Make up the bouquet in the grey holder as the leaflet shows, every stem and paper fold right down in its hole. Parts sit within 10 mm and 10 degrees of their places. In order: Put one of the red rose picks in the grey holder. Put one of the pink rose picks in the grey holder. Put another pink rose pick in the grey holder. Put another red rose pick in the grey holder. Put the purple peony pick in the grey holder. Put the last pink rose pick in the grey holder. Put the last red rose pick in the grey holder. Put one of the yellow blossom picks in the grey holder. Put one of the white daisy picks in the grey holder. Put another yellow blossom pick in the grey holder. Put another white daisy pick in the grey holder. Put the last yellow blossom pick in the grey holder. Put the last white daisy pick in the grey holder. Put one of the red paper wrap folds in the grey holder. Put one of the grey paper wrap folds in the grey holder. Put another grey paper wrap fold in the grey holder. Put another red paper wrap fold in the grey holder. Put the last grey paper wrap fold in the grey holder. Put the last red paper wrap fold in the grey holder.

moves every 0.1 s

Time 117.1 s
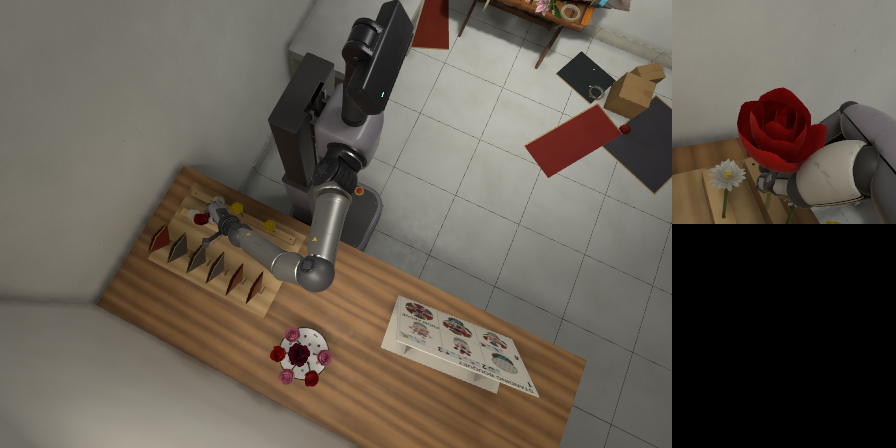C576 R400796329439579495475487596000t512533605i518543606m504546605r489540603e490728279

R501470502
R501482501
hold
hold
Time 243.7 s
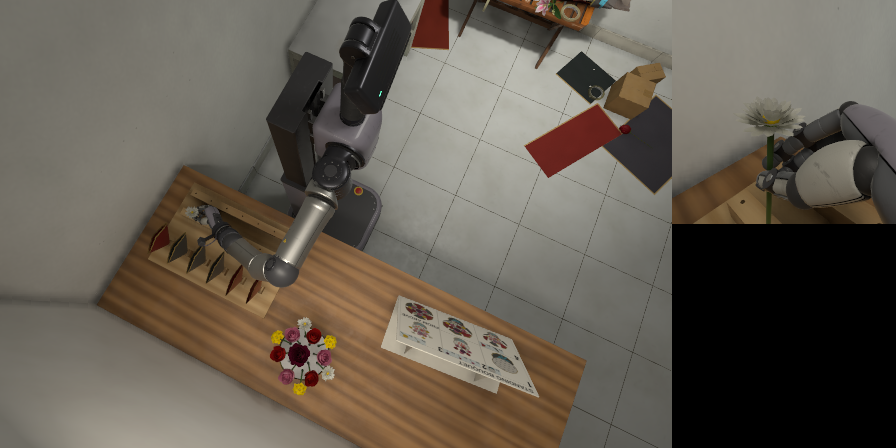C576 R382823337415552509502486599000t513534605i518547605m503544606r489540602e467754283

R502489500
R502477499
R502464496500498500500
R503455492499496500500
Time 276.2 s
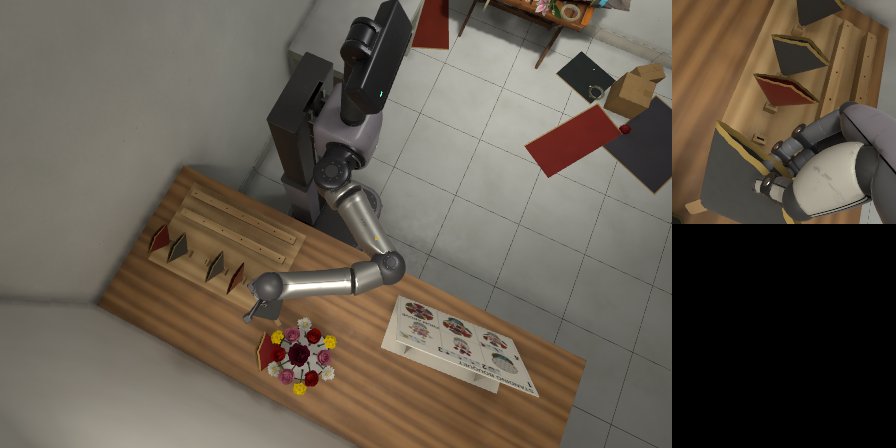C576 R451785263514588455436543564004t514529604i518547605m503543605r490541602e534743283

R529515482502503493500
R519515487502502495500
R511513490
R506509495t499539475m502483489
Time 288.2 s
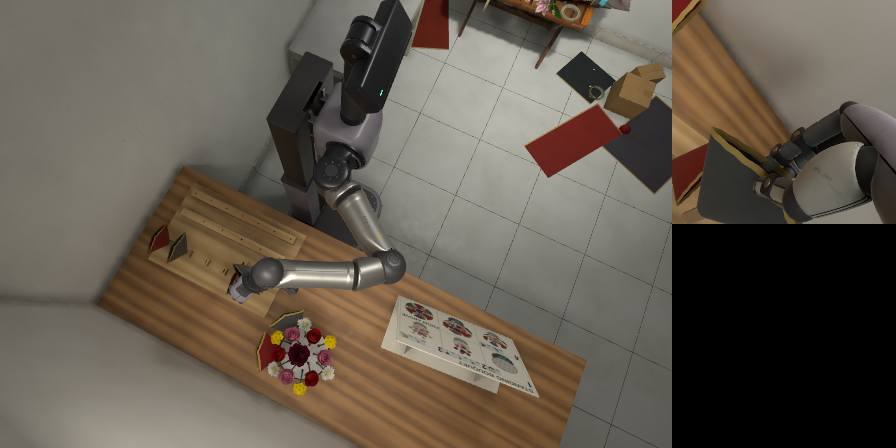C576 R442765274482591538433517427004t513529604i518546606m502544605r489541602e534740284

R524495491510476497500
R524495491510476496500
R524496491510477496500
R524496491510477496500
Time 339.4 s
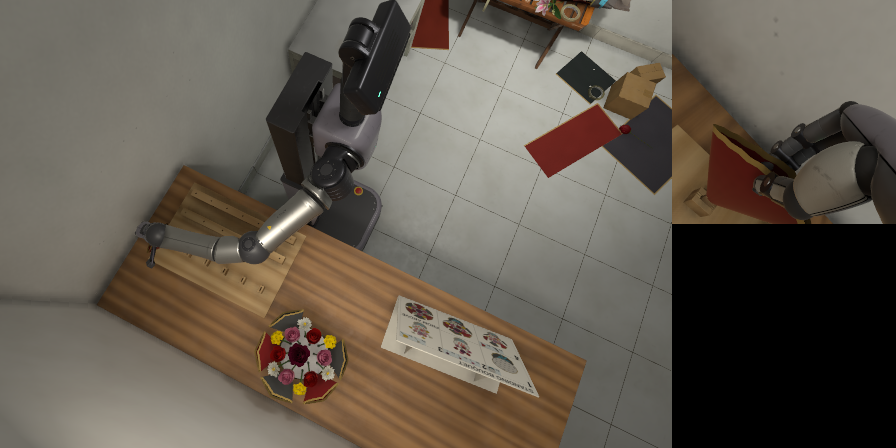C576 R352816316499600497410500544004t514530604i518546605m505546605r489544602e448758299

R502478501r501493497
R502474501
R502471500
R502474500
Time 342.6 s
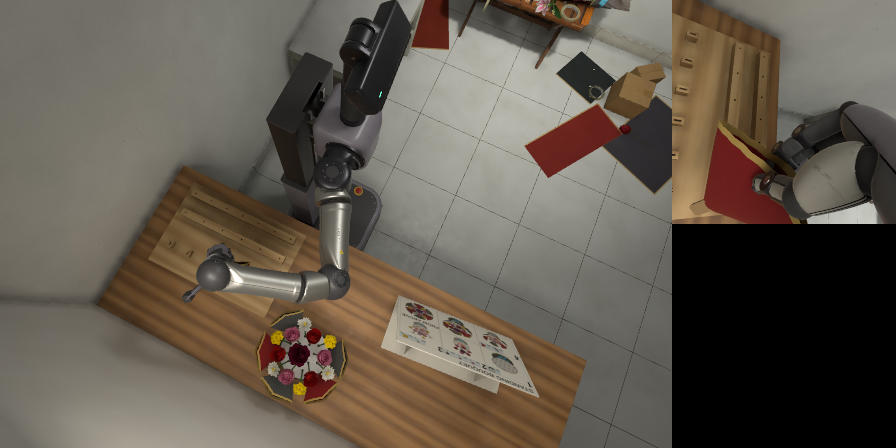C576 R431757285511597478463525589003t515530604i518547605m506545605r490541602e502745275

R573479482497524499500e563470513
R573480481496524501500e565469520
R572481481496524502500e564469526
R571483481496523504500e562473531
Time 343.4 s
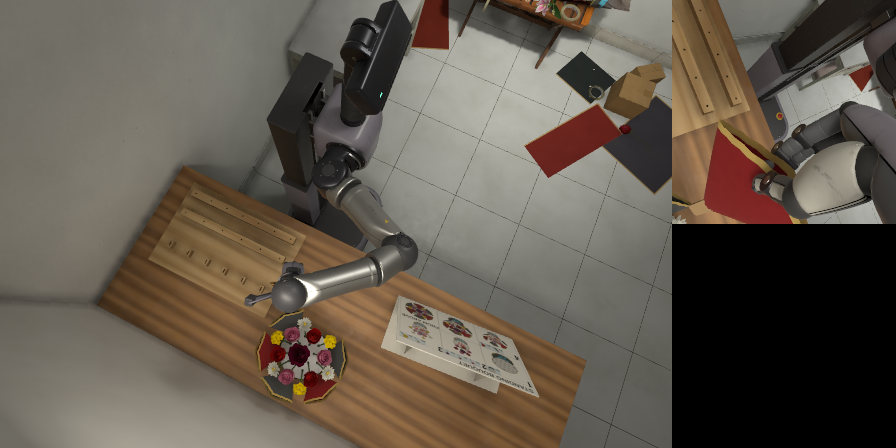C576 R475747272492594467507533594003t515530604i518547605m506545605r490541602e541727292

R571505485495516506500e543490548
R563518488495514505500e537496545
R553530490496513505500e530497542
R538545492496511504500e522498534
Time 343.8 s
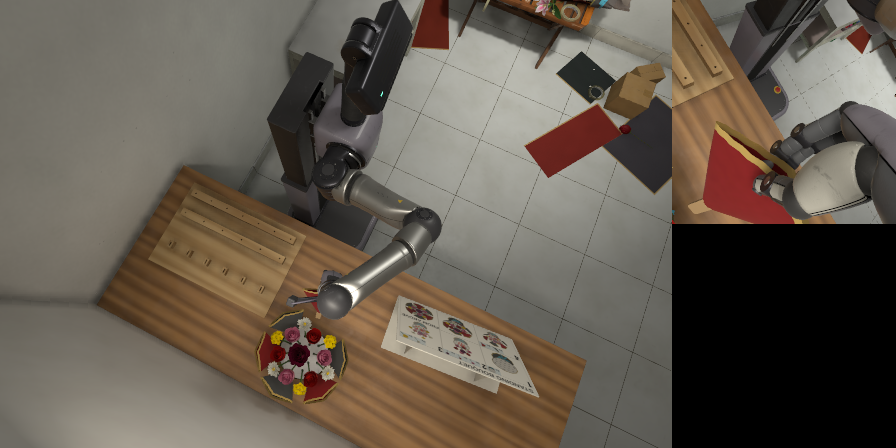C576 R495752267481591465519539590004t514530604i519546605m506545605r491542602e554725307

R525557492496510503500e517509521
R510564491496509503500e512521506
R500566490496508503500e508530495
R493562488497507503500e503530488
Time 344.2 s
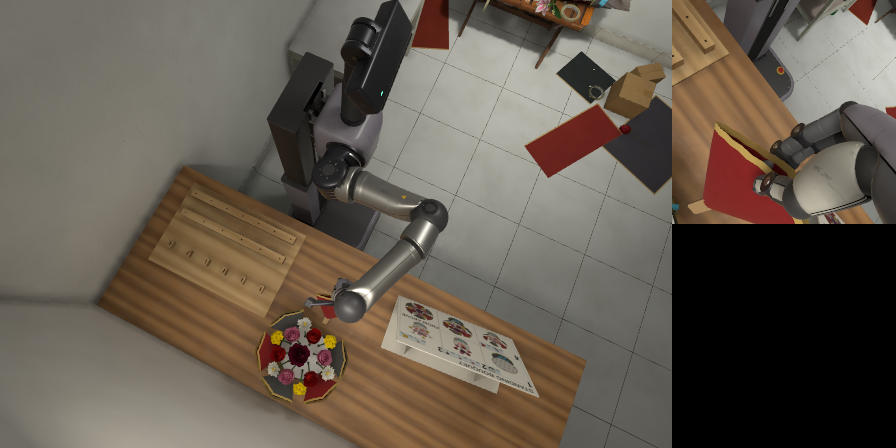C576 R501770263473589463527543586004t514530604i519546605m506545605r491543602e558730311

R490555488497506502500e500529486
R490545489
R491537490
R493528491499501501500
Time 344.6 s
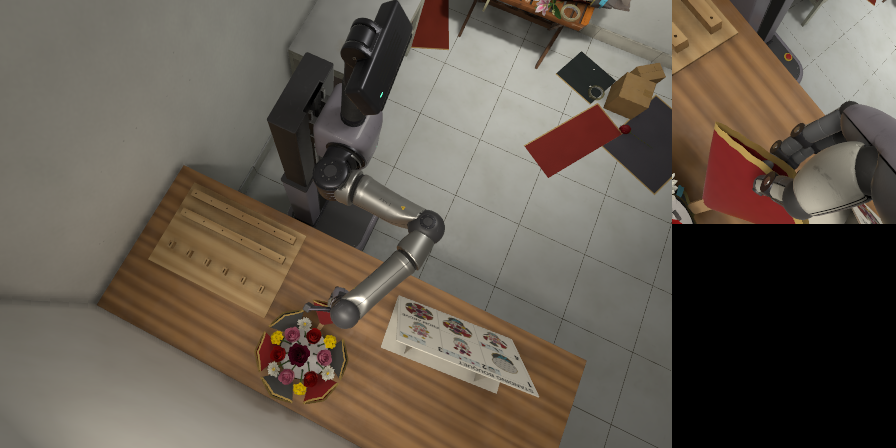C576 R498786259470588463530546584004t514530604i519546605m506545605r491543602e558738307

R495520493
R497512496
hold
hold
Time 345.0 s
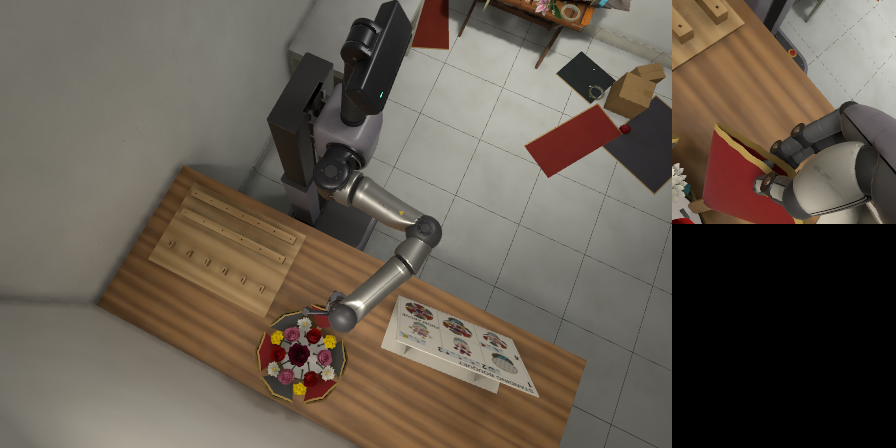C576 R496792257469587463530546583004t514530604i519546605m506545605r491543602e557740305

Rm498487492r500494497
hold
hold
Rt500539475r501493496
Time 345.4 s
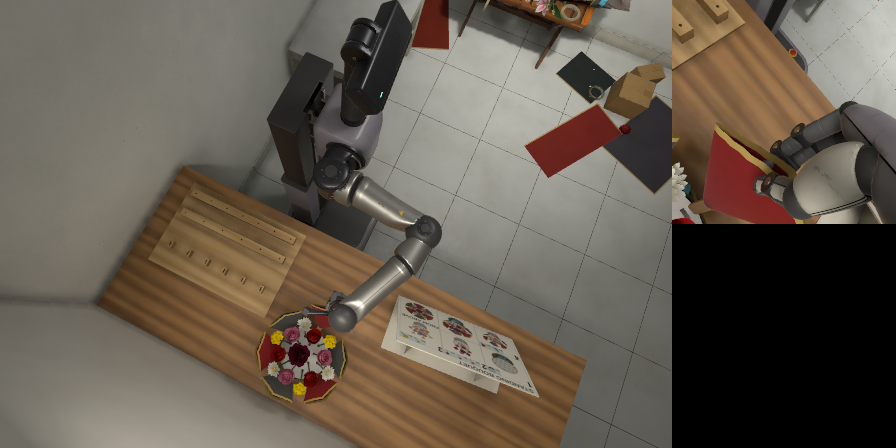C576 R496792257469587463530546583004t514530604i519546605m505545605r490543602e557740305

hold
R498499502m499488493
hold
hold
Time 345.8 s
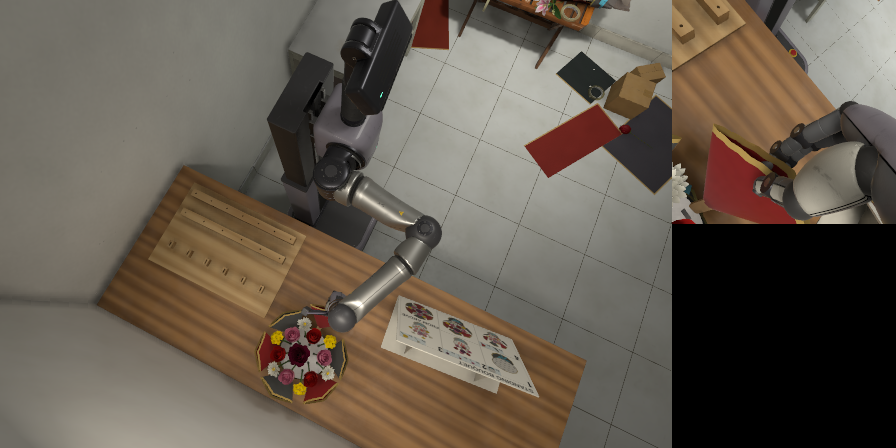C576 R496792257469587463530546583004t513529604i519546605m508545605r490543602e557740305

Ri496475485m497485490
hold
Rt501540474m498486491
Rm500490495
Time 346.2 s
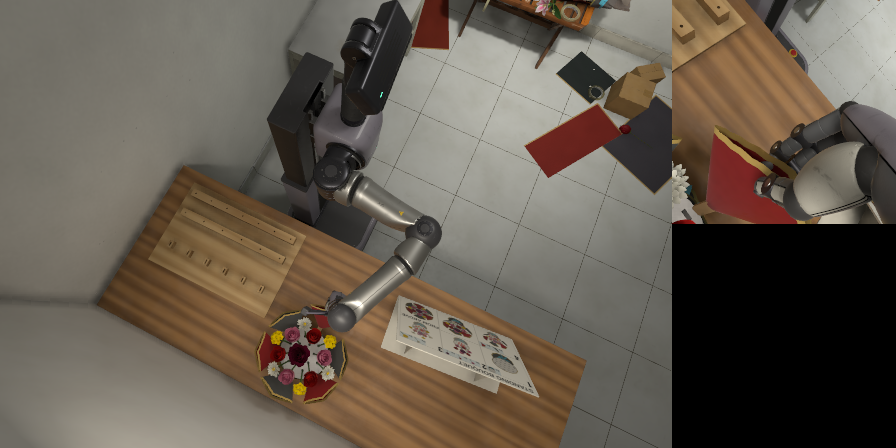C576 R496792257469587463530546583004t513529604i519546605m503544604r490542602e557740305

R500500501m501492496
R499502499
R499505497
R498506496
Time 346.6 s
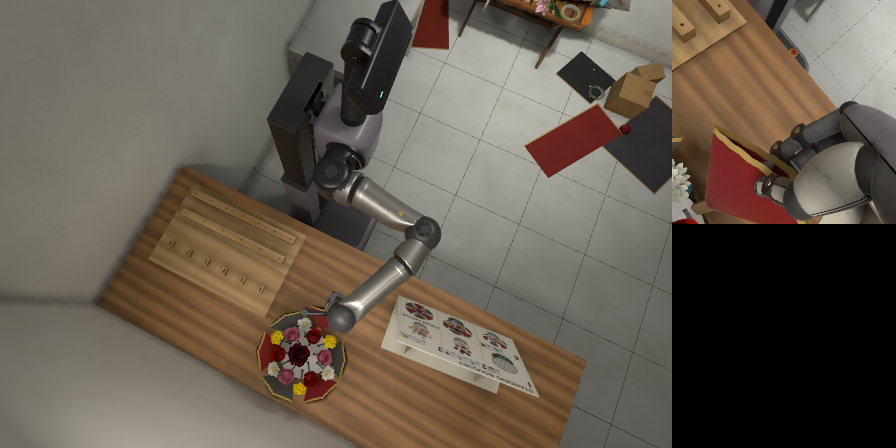C576 R496793257469587463530546583004t513529604i519546605m503545605r490543602e557740304

R498506497
R498507497
R497508497
R497509496
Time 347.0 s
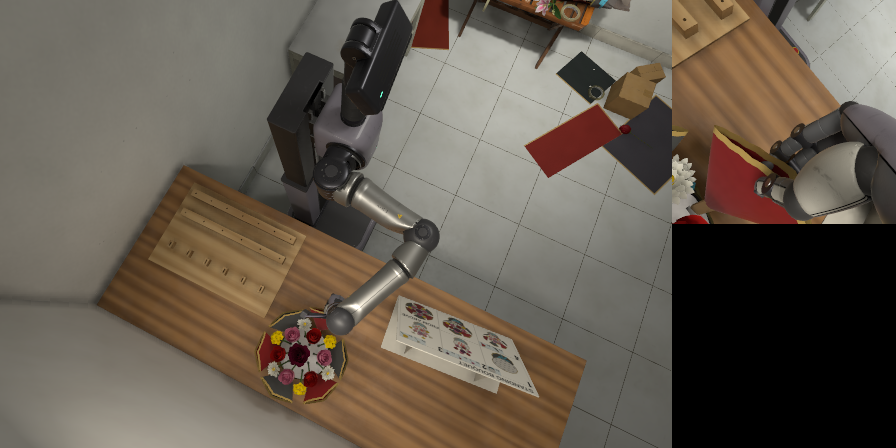C576 R495796255469587463530546583004t513529604i519546605m503545605r490543602e556741303

R496509496
R496511494
R496513493e495510492
R496515492t502540475i496474484m501490495
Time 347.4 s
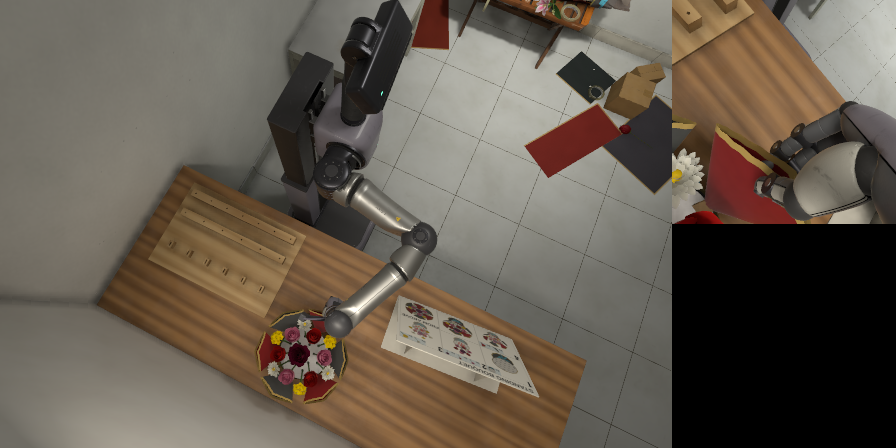C576 R494799253469587463530546583004t513530604i519546605m503545605r490543602e554743301

R496517492
R497514493
R498509496m502491496
R499505498
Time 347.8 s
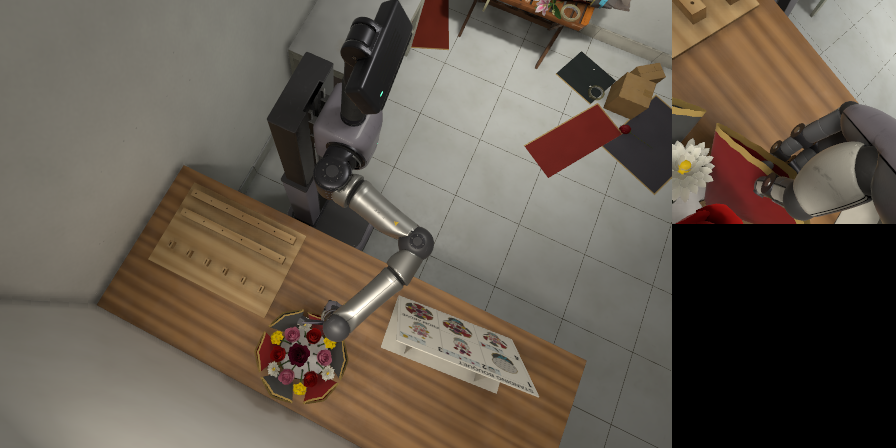C576 R493803251469587463530546583004t513529604i519546605m503545605r490542602e553746299

hold
hold
Ri496473484m501490494
hold
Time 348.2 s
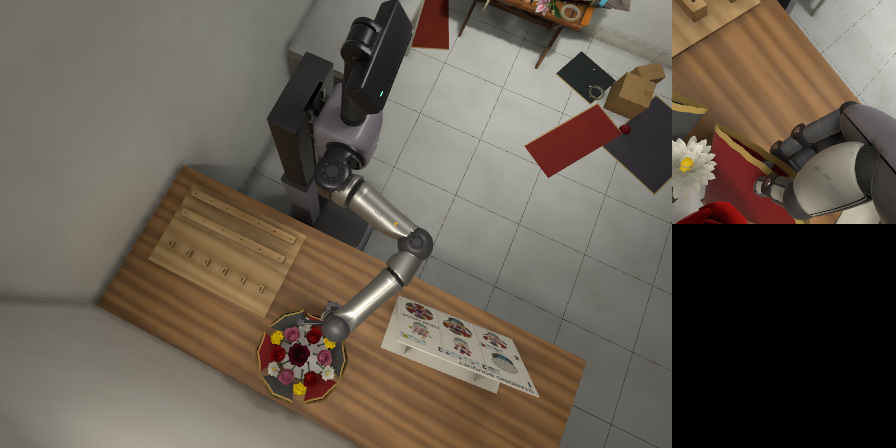C576 R493804251469587463530546583004t513529604i519546605m504545605r490542602e553746298

hold
Rt499523490i498485493m500495497r501497499
R500499501t499500500i500499500m499500500r500500501
R501498502t500499500i500502500m500501500r500502500
R501497502t499498500i500503500m499503500r500503500
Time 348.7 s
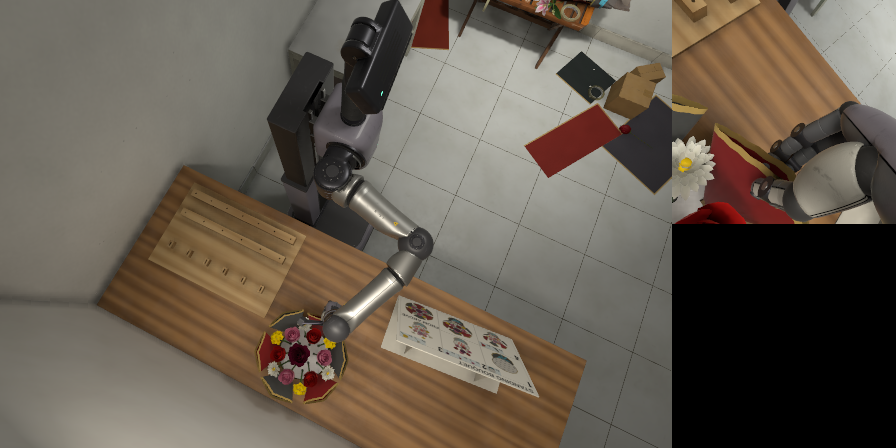C576 R493803251469587463530546583008t514527605i519548606m504546605r490544602e553746298

R502494503t499497499i500504499m500504500r500504499
R504488506t499494499i500508499m499509500r500508499
R507480510t499486500i500515500m500516500r500517500
R509472513t500485500i499518500m500519500r500521501e508488512
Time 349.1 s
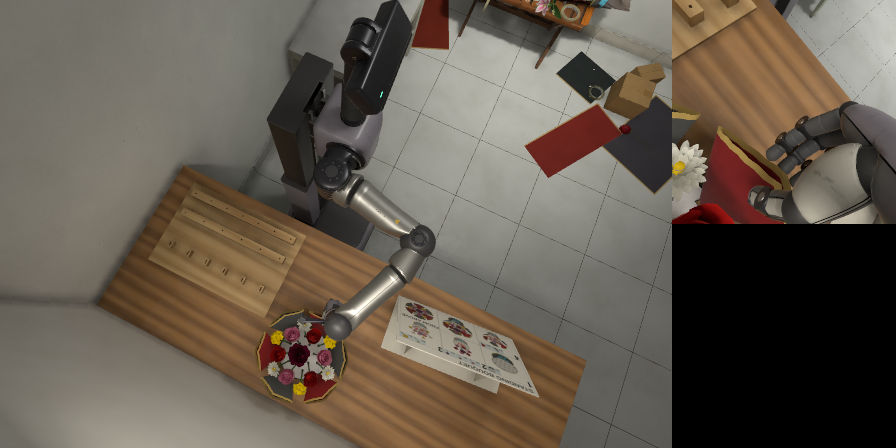C576 R494800252469587462530547583028t513518604i519559605m504558605r490555602e554744300

R508465518m500514500e510484516
R506461522t500494500r500510500e509484516
R499463524e507484514
R492468524e503485509
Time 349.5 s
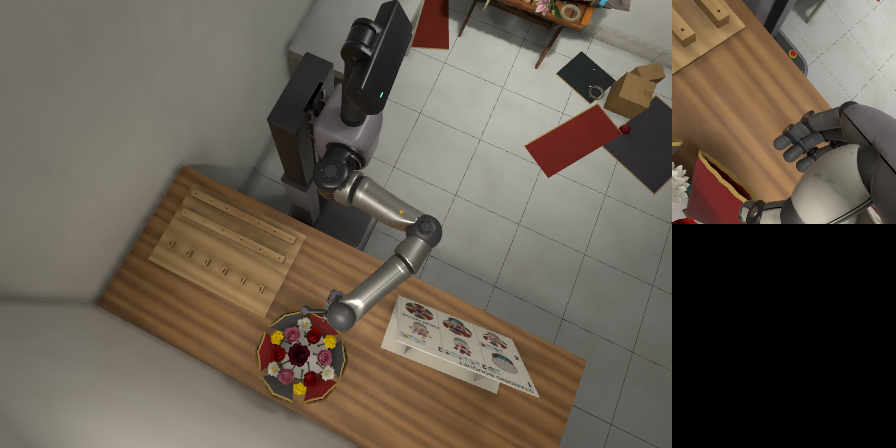C576 R495788259469587462530547583047t513510604i518569605m504568605r490569602e557739305

R488476520e500488504
R488483516e499492501
R491490511
hold
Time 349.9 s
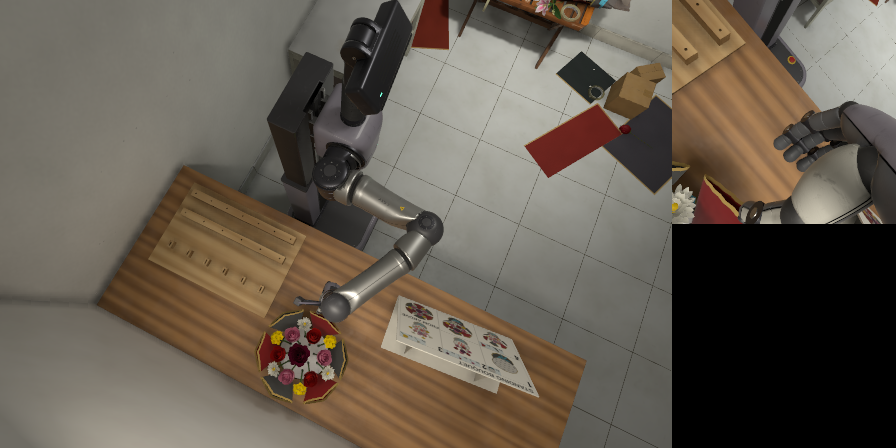C576 R492783263469587462530546583047t513510604i518569605m504569605r490569602e557736306

hold
hold
hold
R500499501
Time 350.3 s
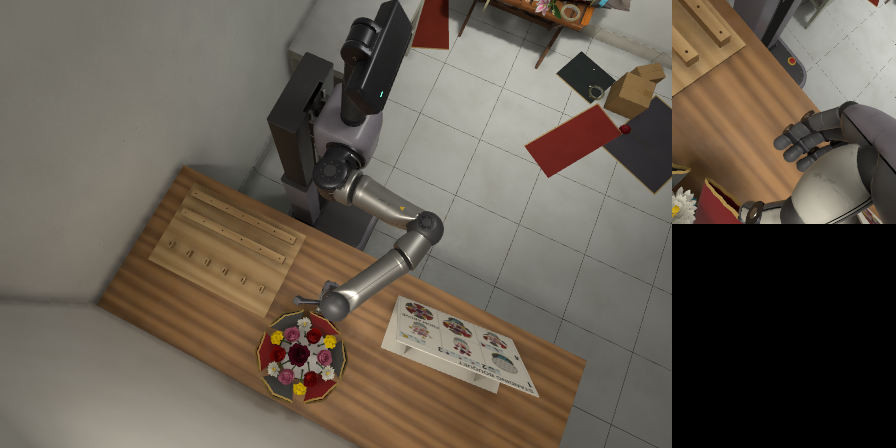C576 R492783264469587463530546583047t513510604i518569605m504569605r490569602e557736306

hold
hold
hold
hold
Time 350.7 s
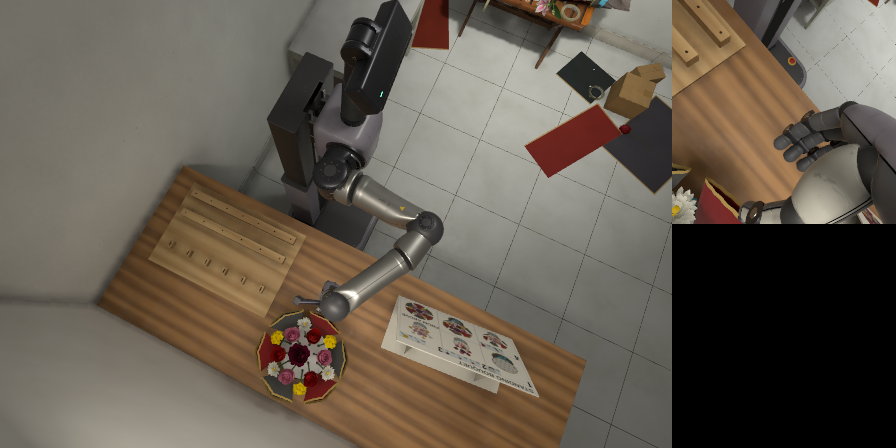C576 R492783264469587463530546583047t513510604i518569605m504569605r490569602e557736306

done
